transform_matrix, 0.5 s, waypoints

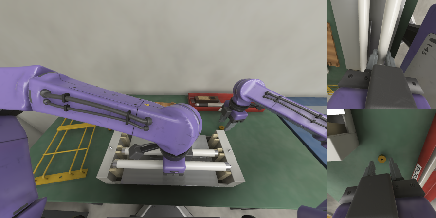R 460 -306 42, 1 0 -100, 99 12 1, 42. L 248 -24 116, 0 0 -100, -100 2 0, 25. Base. Head 0 46. Camera 131 0 489, 70 0 -72, 0 -100 0
right matrix: -0.118 0.993 0.005 0.460 0.993 0.118 0.001 -0.306 0.001 0.006 -1.000 0.042; gripper: 0.042
left matrix: -0.022 -1.000 0.001 0.248 -1.000 0.022 0.000 -0.024 0.000 -0.001 -1.000 0.116; gripper: 0.025
base: 0.000 0.000 0.000
head: -0.001 0.799

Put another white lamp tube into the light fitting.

right matrix: -0.118 0.993 0.005 0.460 0.993 0.118 0.001 -0.306 0.001 0.005 -1.000 0.042
left matrix: -0.022 -1.000 0.001 0.249 -1.000 0.022 0.000 -0.023 0.000 -0.001 -1.000 0.095; gripper: 0.000
head: -0.003 0.800
